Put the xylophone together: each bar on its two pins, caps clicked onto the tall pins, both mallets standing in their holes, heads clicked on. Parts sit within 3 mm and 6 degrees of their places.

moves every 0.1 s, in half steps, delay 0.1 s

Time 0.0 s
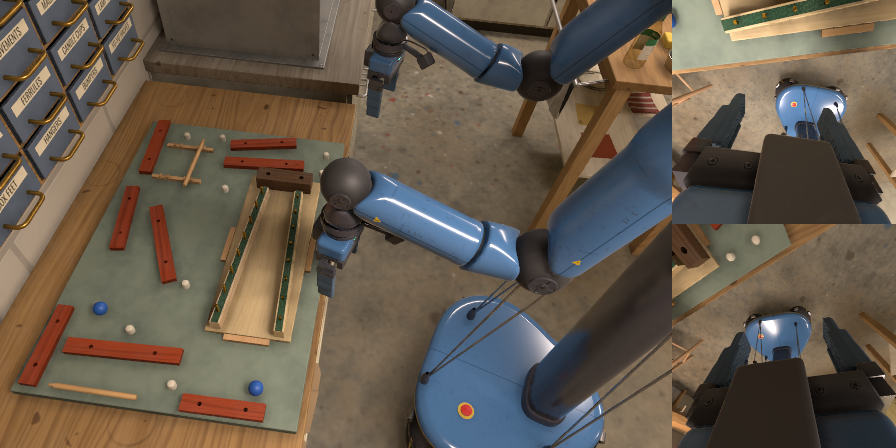C552 R535679477500600500540500591094e609645458 L512693371500600500540500591094e588654354

hold
R509504499 L500496494501500503500
R522510500 L500492483502502505496
R542522501 L499484463503504508500
R566536502500502500500 L497472441506506513497
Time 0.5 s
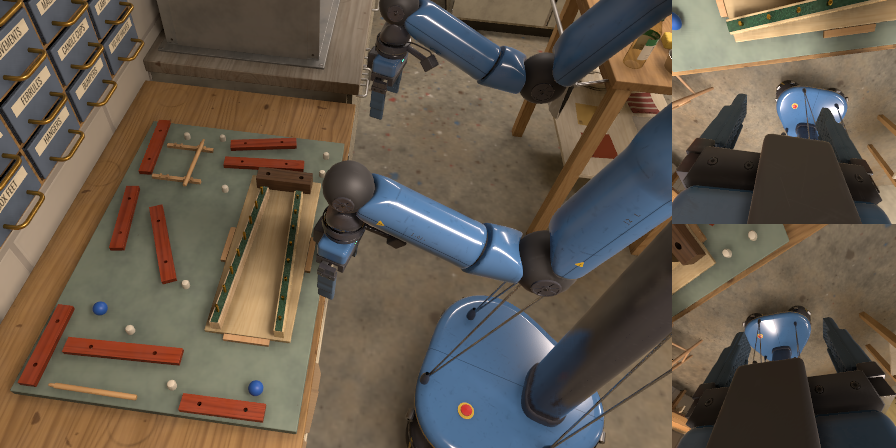C552 R539681477500600500540500591094e611646458 L512692369498600501541500591090e589654353

R584544500 L497466426509508516500
R591544497500502500500 L496464417510508519497
R594542496 L495462414509508521500
R597538494500502500500 L495462414509508521496
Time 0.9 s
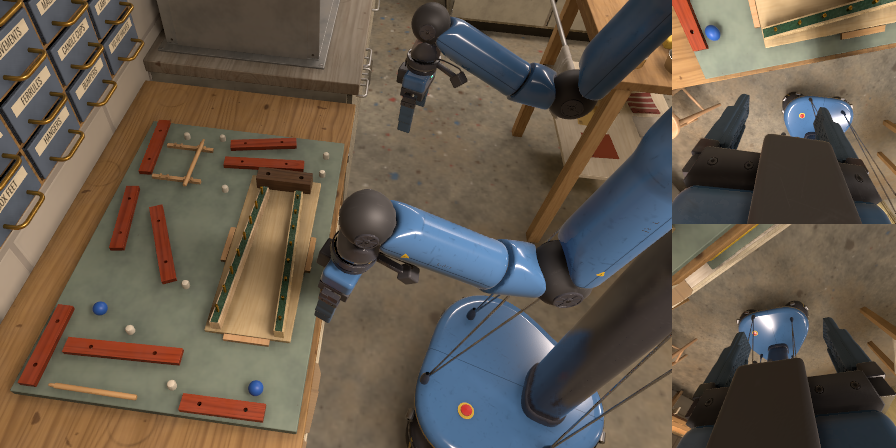C552 R560692476500600500542500591094e633654453 L511683350483598510547499588084e595655348

R598532491 L495462414510510519500
R599526487501502498500 L494462416510510519500
R600520485501504498500 L494462421509508516500
R601514483 L497466424509506516497
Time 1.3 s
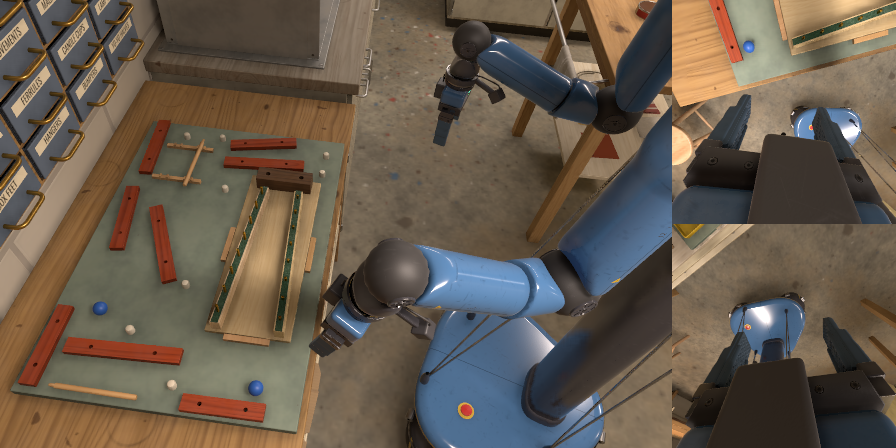C552 R582698474500600500544500590094e655656446 L510675331470594519554500584080e594655344

R601506477500502500500 L497478441508506514500
R600498474500502500500 L497494463505504508500
R598492474 L498502482
R598488474501502498500
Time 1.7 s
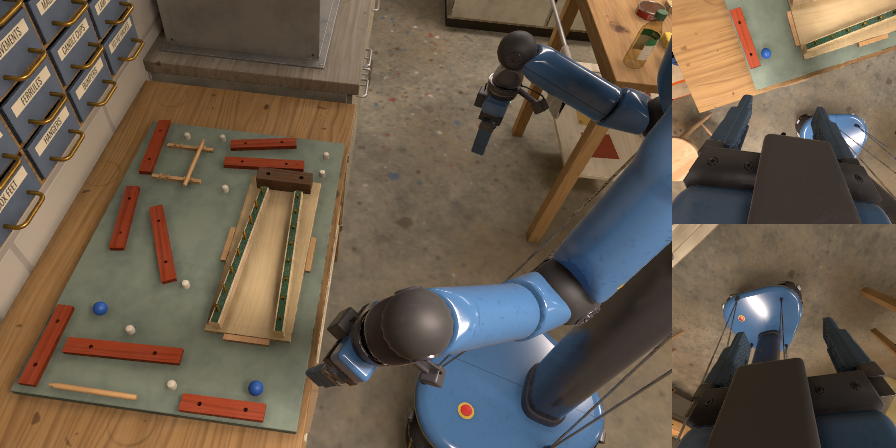C552 R601698469499600500545500589094e671654439 L509672322465590524556500583077e593655341

R594482472501504498500 L500500500
R589476470
R570478474500502500500
R548486482
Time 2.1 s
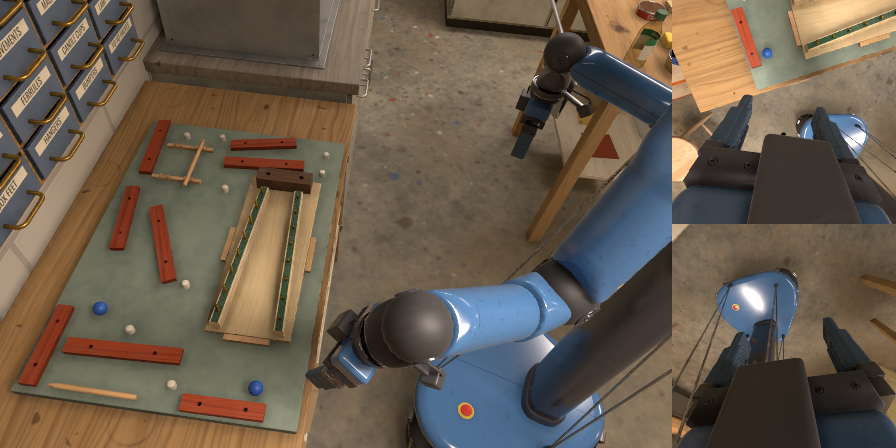C552 R621694463500600500546500589094e690645428 L509672322465590524556500583077e593655341

R524494492
R507498498
R500500500
hold
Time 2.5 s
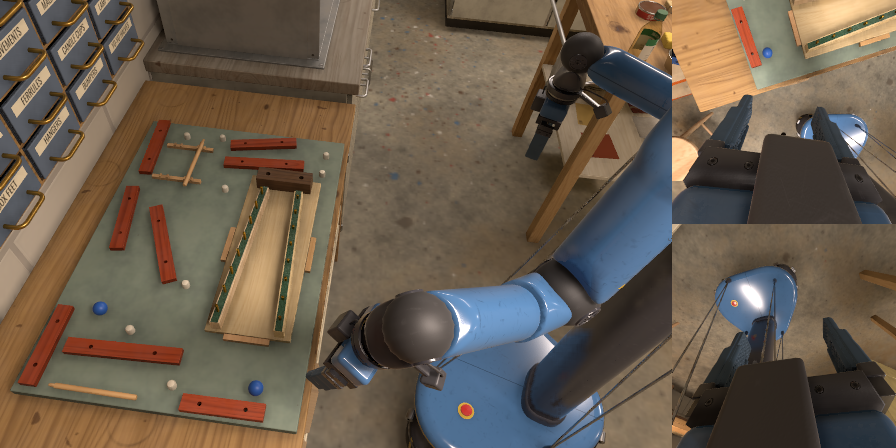C552 R626692461500600500547500588094e696641424 L509672322465590524556500583077e593655341

hold
B501502497
B504506488
B508511476
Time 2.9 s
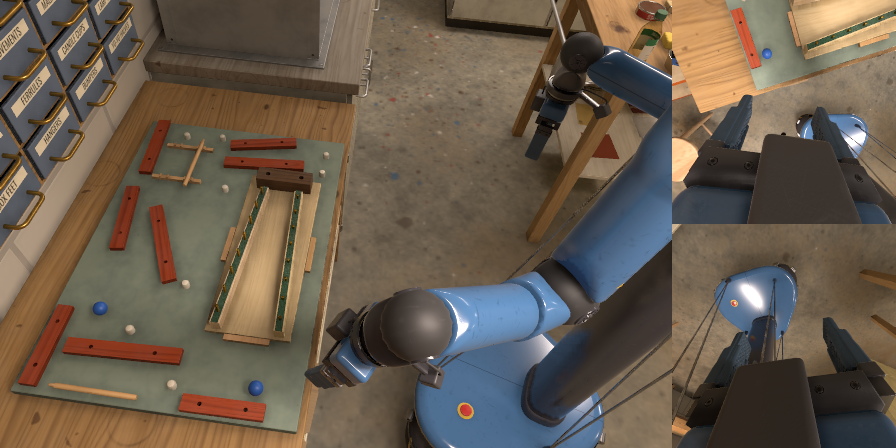C552 R626692461500600500547500588094e696641424 L508672323465590524557500582077e593655341

B511517464
L494504500500500500500 B515522454
L494504498 B519526445
B521529438
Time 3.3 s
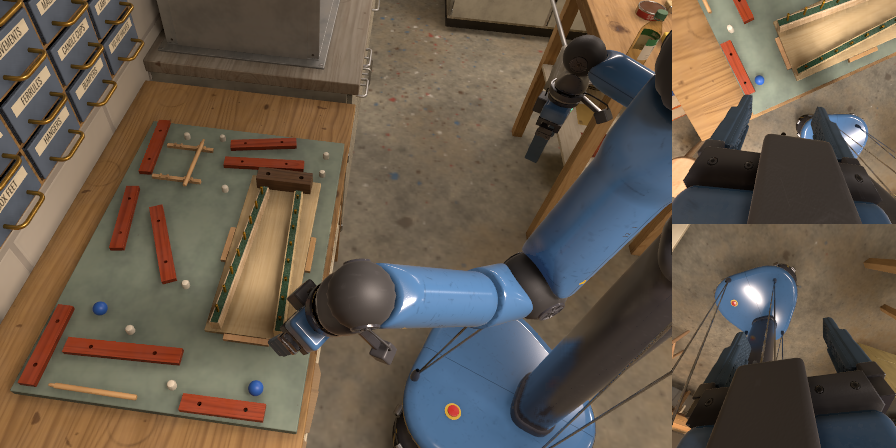C552 R626692457500600500560500580094e690641410 L490672338468590529568500573077e576655344

B523532432
B525533427
B526534424
B526534423
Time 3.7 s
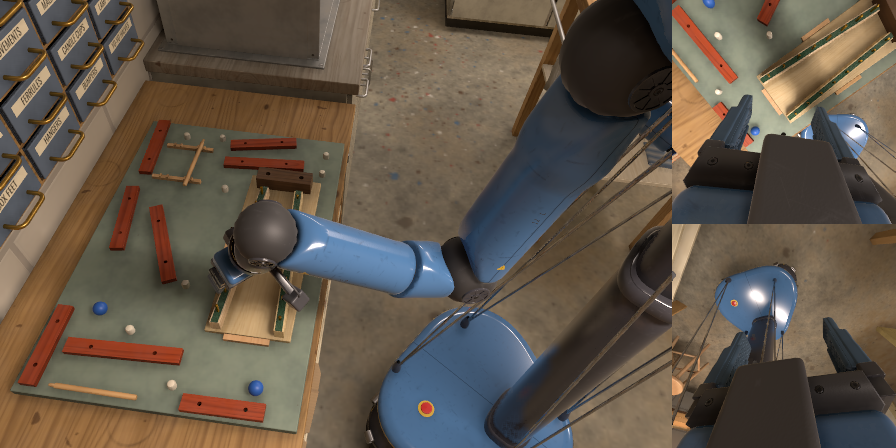C552 R625692453500600501574500568094e681641397 L469672361474590535581500559077e558655350

B526534425
B525533428
B522531433
B520528439
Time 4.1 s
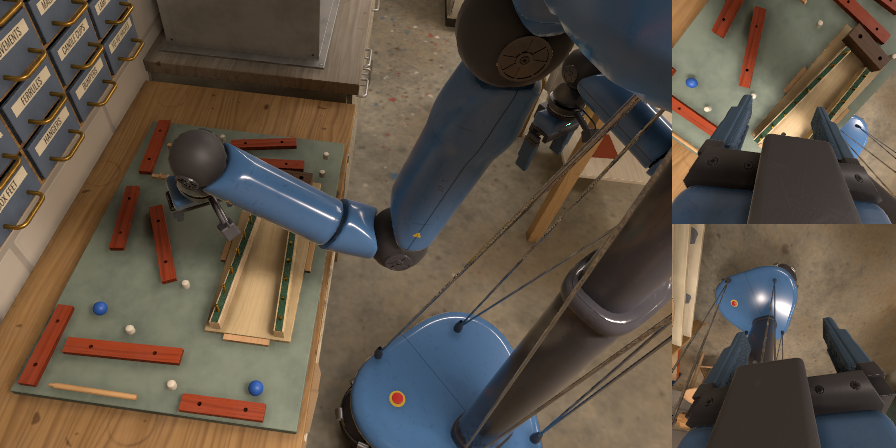C552 R623692448500600500587500549094e665641380 L450673394483590539592500539077e534655363

B517524448
B514519458
B510514469
B506509480
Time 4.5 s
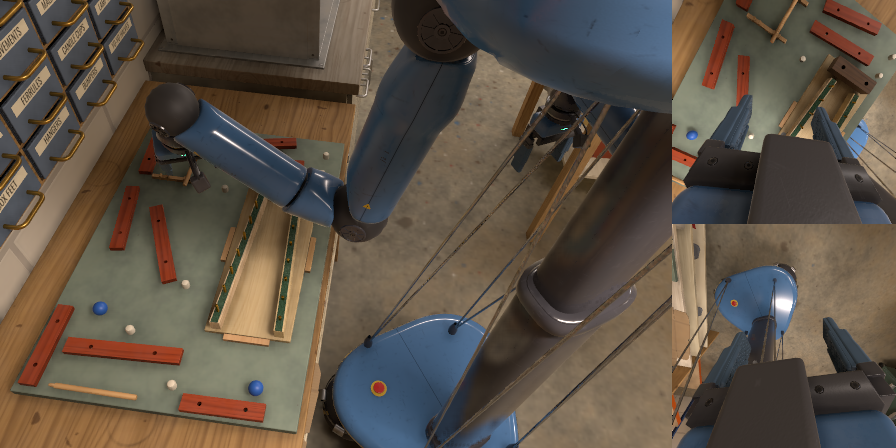C552 R621692445500600500593499536094e651641371 L442673418489590541597500525077e519655376

B502504491
hold
hold
hold
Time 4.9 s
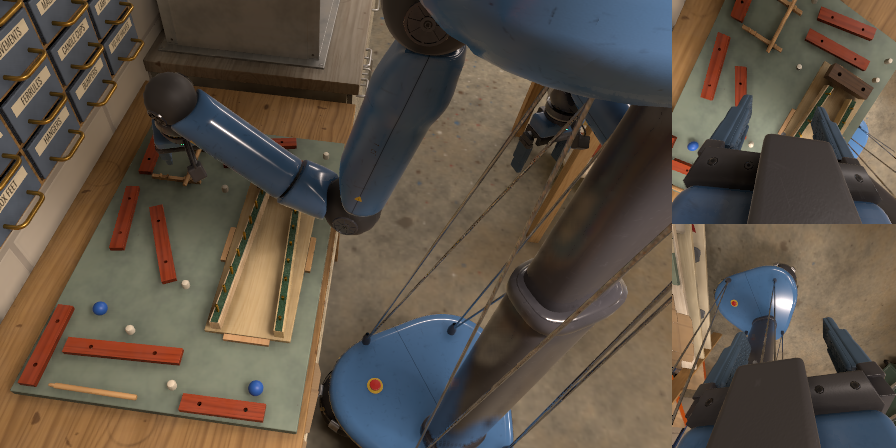C552 R622692445500600500594500533094e648641370 L442672421490590542597500523077e517655379

hold
hold
hold
R500506500 L500506500
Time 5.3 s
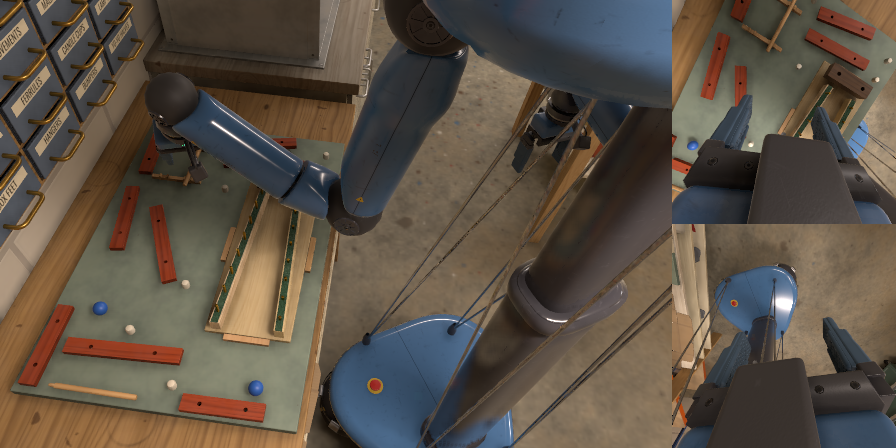C552 R621692445500600500594500533094e648641369 L442673422490590542597500523077e517655379

R501516498e500516500 L503514499e500516500
R503526499e500532500 L503526499e497532501
R500536500e500542500 L500536500e497540501
R499546502e500540500 L497546501e503542499
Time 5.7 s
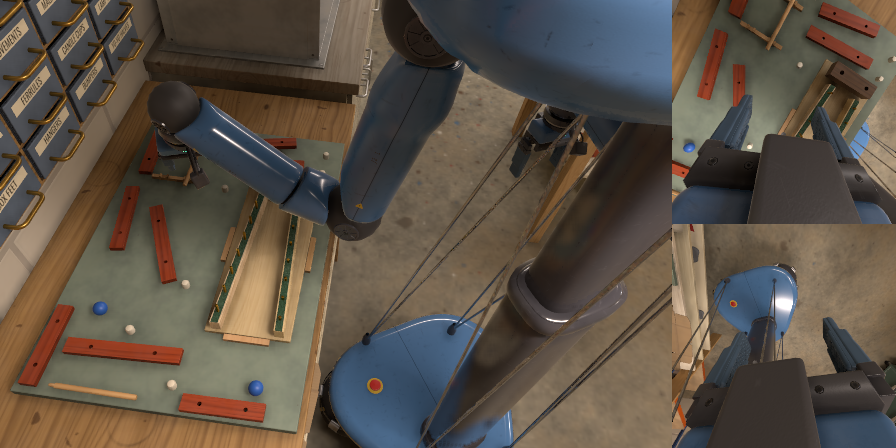C552 R622697444500600500594500533094e648644369 L442677421490590542597500523077e517658379

R499552502e500540500 L497554501e505542498
R500548500e500540500 L500548500e504542500
R500540500e500540500 L503540499e500542500
R501538498e500540500 L503538499e500540500
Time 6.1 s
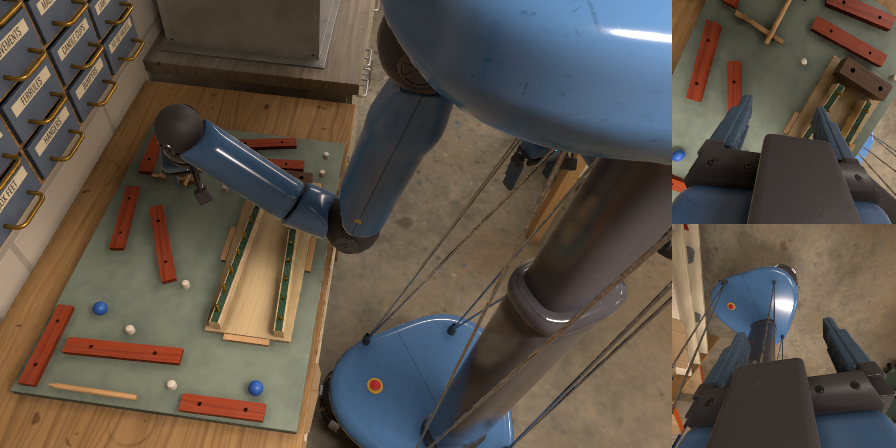C552 R621708445500600500594500533094e648653369 L441688422490590542597500523077e517667378

R500536500e500540500 L500536500e500540500
R500538500e500540500 L500538500e500540500
R500540500e500540500 L500540500e500540500
R500540500e500540500 L500540500e500540500
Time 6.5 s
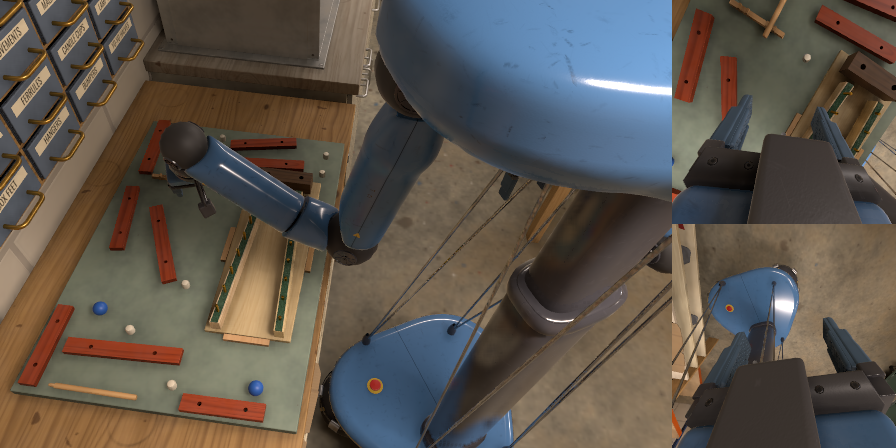C552 R621716445500600500594500533094e648662369 L442697421490590542597500523077e517676378

R500540500e500540500 L500540500e500540500
R500538500e500540500 L500538500e498540499
R500538500e500540500 L500538500e498540499
R500540500e500540500 L500538500e500540500
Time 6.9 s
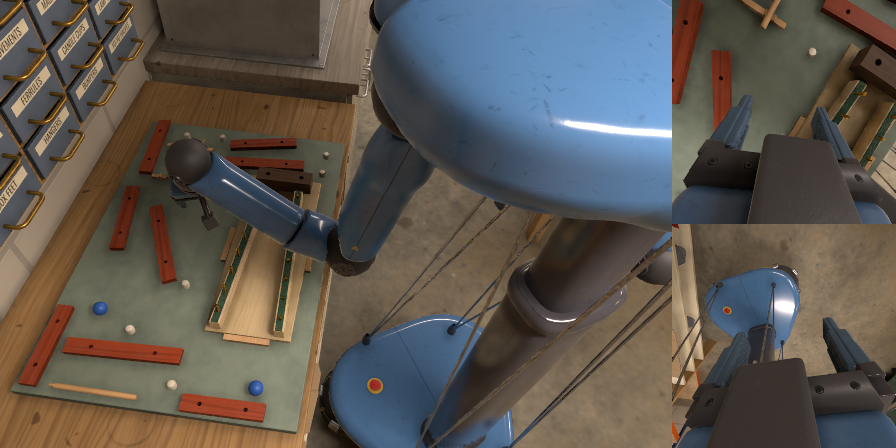C552 R621725445500600500594500533094e648671369 L442706422490590542597500523077e517685378

R500540500e500540500 L500540500e500540500
R500536500e500540500 L500536500e498540499
R500528500e500540500 L500528500e496540500
R500518500e500530500 L500516500e495530502
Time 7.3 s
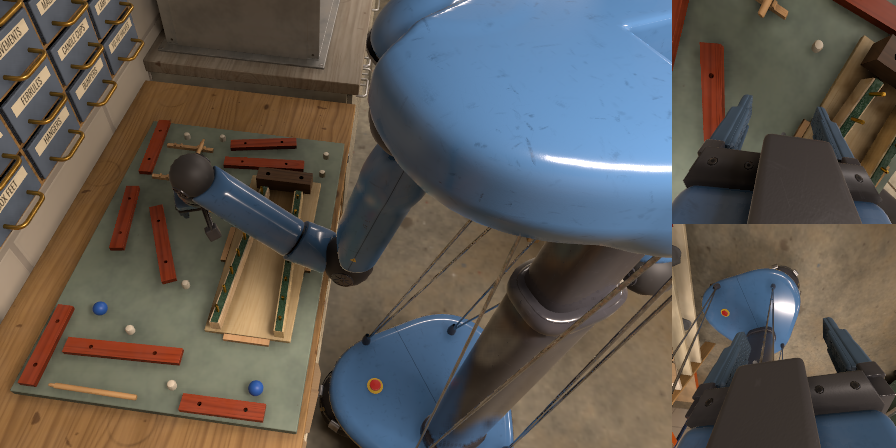C552 R621734445500600500594500533094e648680369 L442714422490590542597500523077e517694378

L500506500
hold
hold
hold
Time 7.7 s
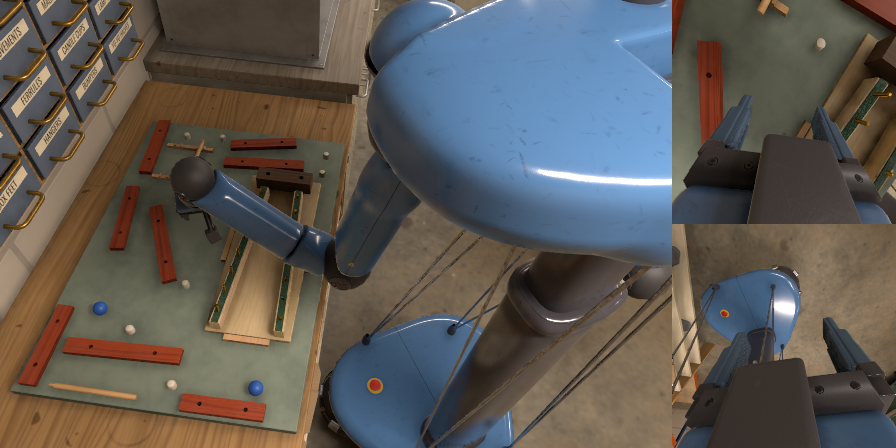C552 R621735445500600500594500533094e648684370 L441715422490590542597500523077e516698379

L489502489500488500500
L477502476500474500495
L460502459502456501500
L446504447502440501492
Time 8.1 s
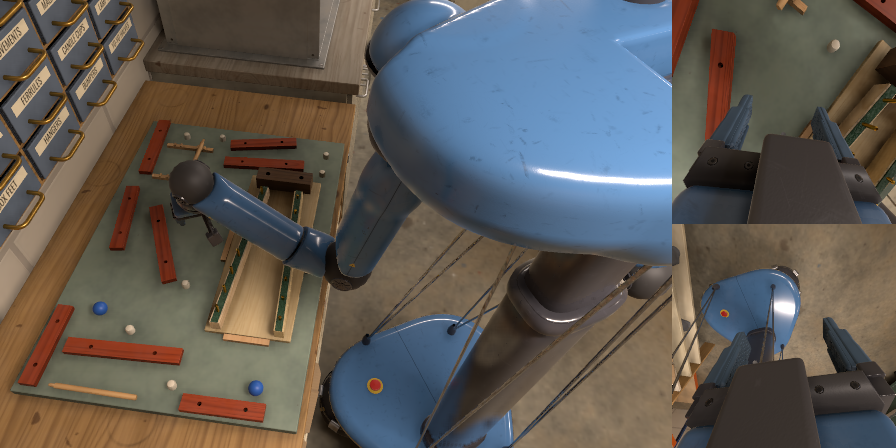C552 R621735445500600500594500533094e648684370 L438715418484590540593500536077e517698378

L440504440502434501500
L439504436501432503500
L439504436499432502497
L440502434499430502494
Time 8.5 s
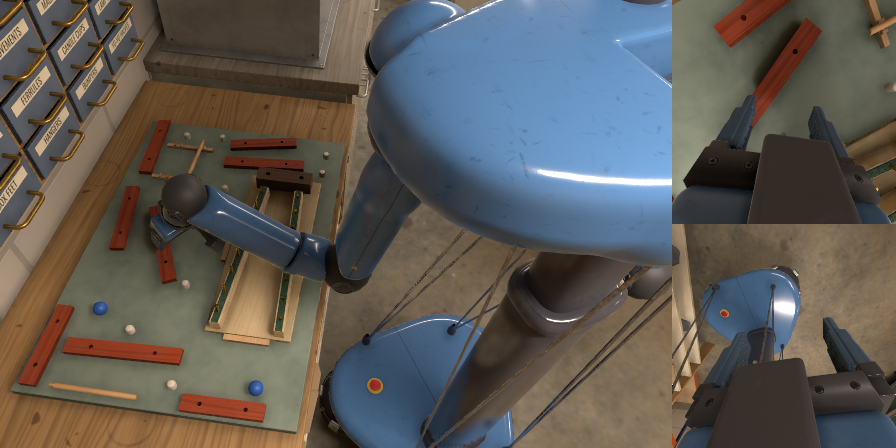C552 R621735445500600500594500533094e648684370 L425716404466590529564500577066e517698377

L440502434501430503500
L442504435501432503497
L444504435499432502500
L444502433499432504497
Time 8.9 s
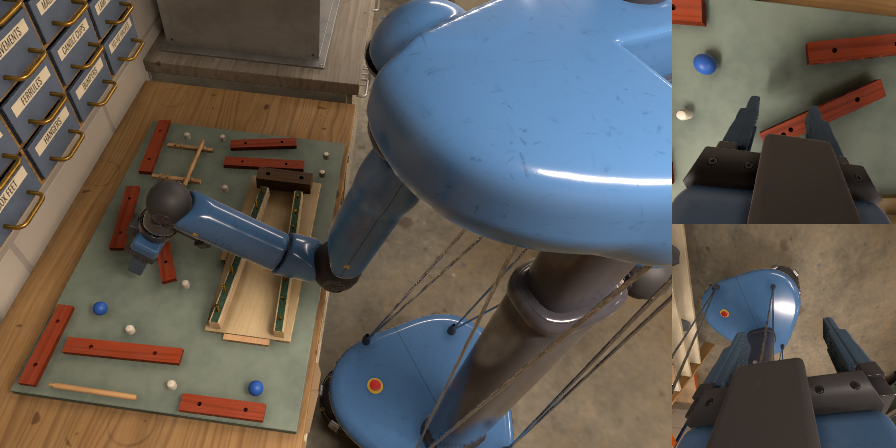C552 R621735445500600500594500533094e648684370 L412717390455589508517499599060e512697377

L445502432499432504500
L447502432499432502497
L446502434499430502500
L448504435497430501497
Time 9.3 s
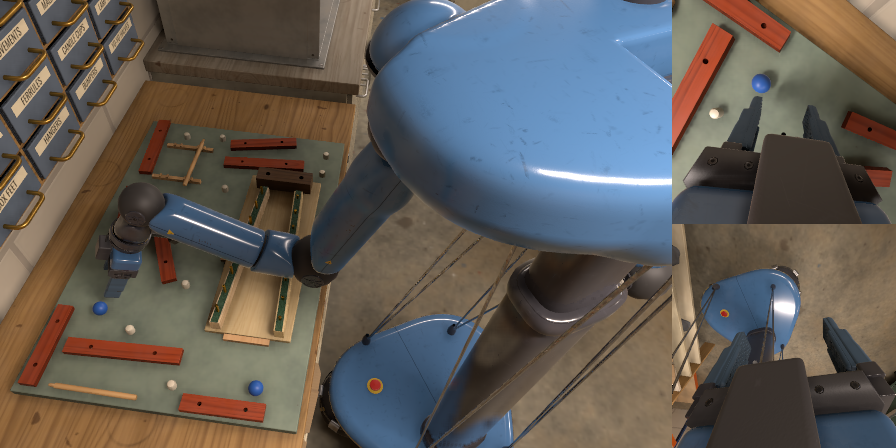C552 R621735445500600500594500533094e648684370 L398718373457588481459500591054e498693378

L450504436497432501500
L452502436499432502497
L452502434499432502500
L452502436497432501497
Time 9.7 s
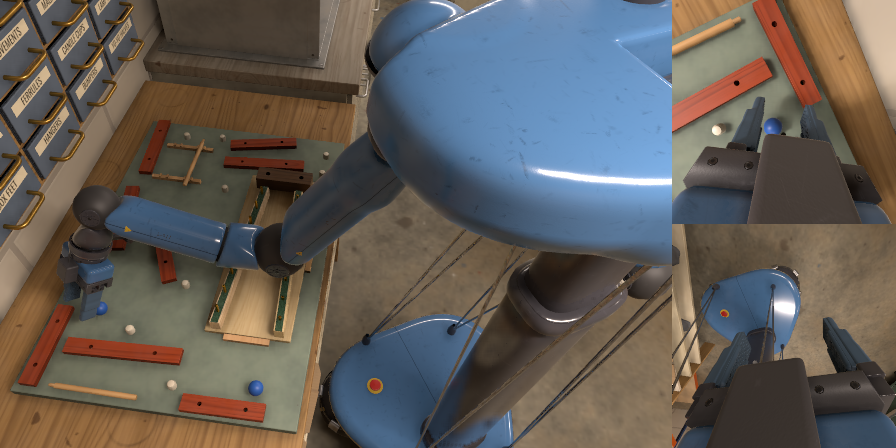C552 R621735445500600500594500533094e648684370 L388719361469588463423500564048e486687378

L456502442497436501500
L458504447499442502500
L469508458499454502500
L480512473499468502500
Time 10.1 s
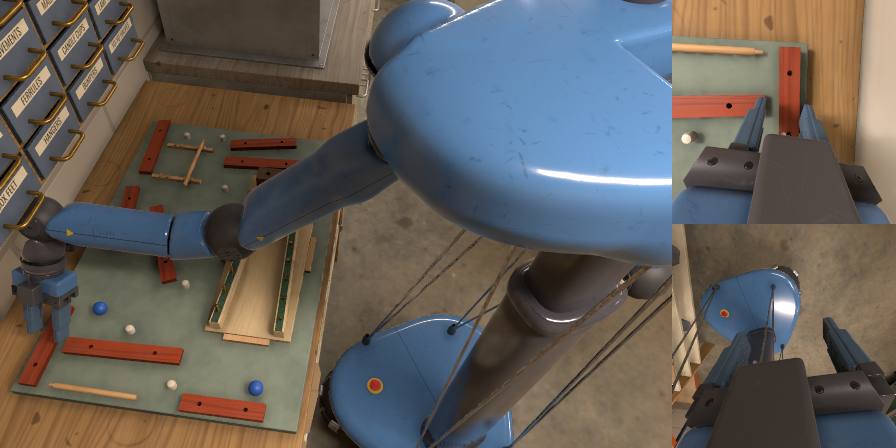C552 R621735445500600500594500533094e648684370 L378720347491587451402500518045e463667375

L491510486500482500500
hold
hold
hold
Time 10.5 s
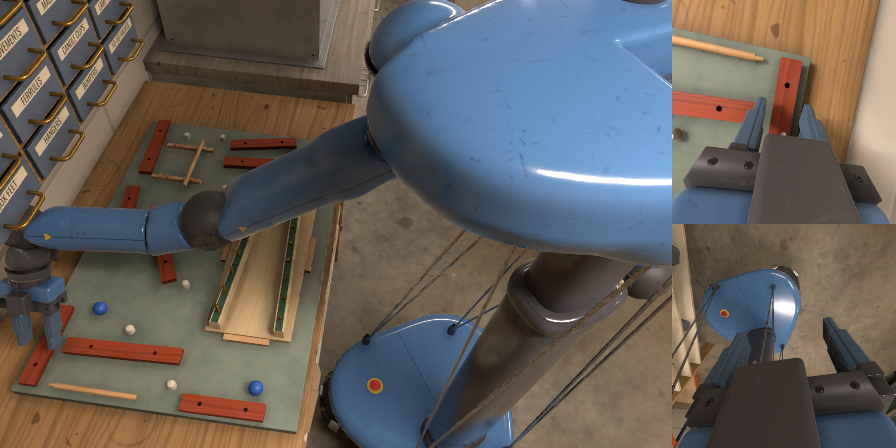C552 R621735445500600500594500533094e648684370 L377722345495587450401500510045e459662374

hold
L499510504
L498518506499502502500
L499520504
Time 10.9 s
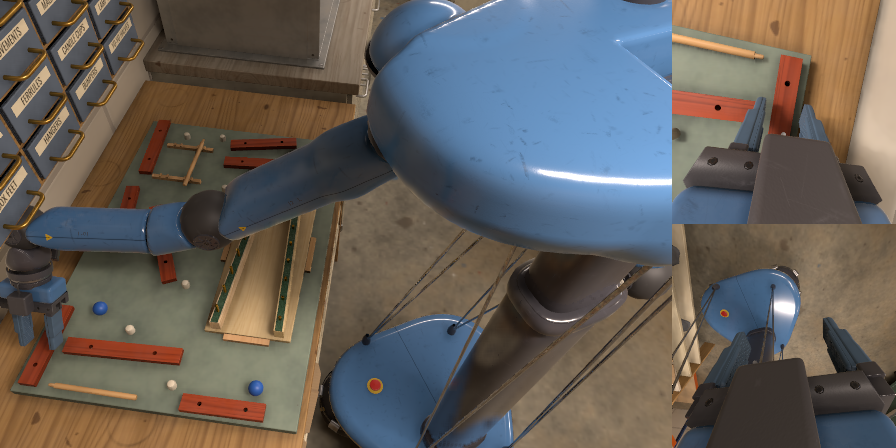C552 R621735445500600500594500533094e648684370 L377723346495587450401500511045e459662375

L499518502
L500510500
hold
hold
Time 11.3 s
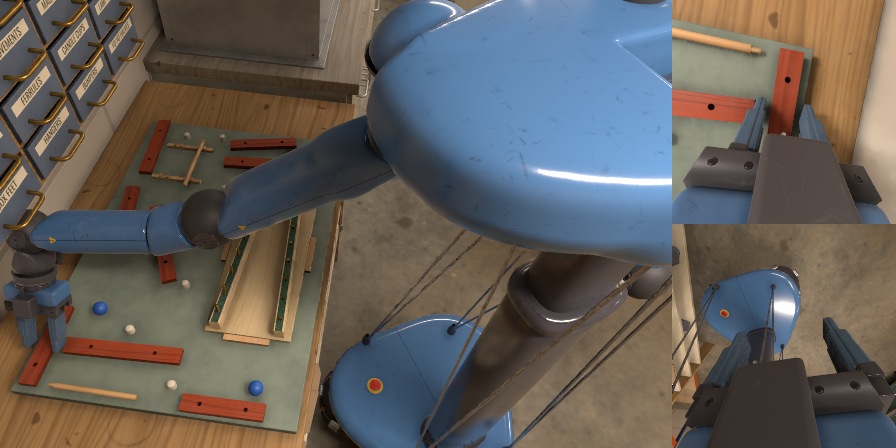C552 R621735445500600500594500533094e648684370 L376726346494586450401499511045e459662375

L500498500500500500460
L500500500500500500460
L500500500500500500460
L502500501500500500462
hold
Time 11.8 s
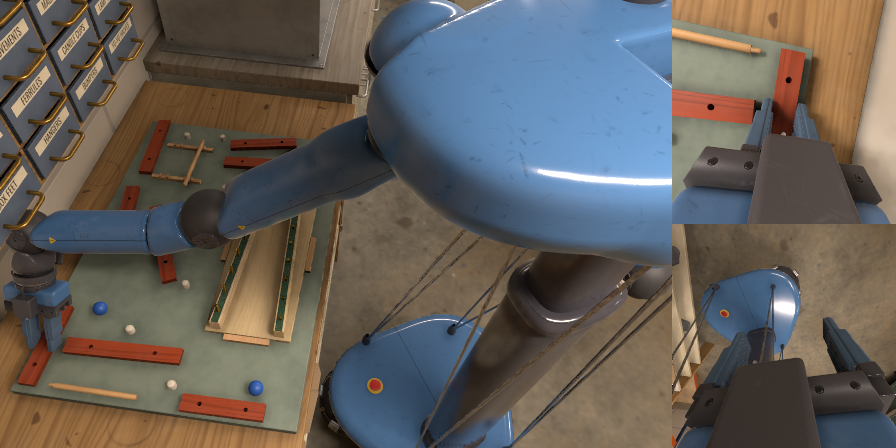C552 R621735445500600500594500533094e648684370 L376726346494586450401500511029e459662375

hold
L500498500
L500490504
L503480514500504500500
L509478542500512500500
